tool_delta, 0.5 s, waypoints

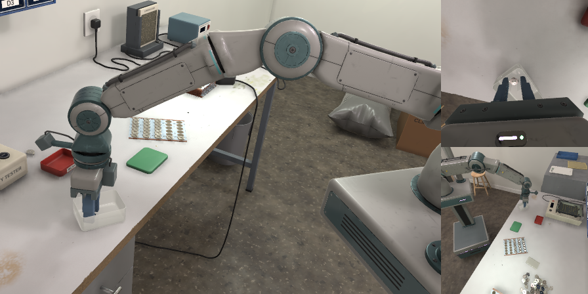R -172 596 697, 0 100 0, 1 0 100, 25. Camera 1356, 7 51 86, 99 -14 0

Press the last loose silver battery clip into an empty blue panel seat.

R500499493500500500487
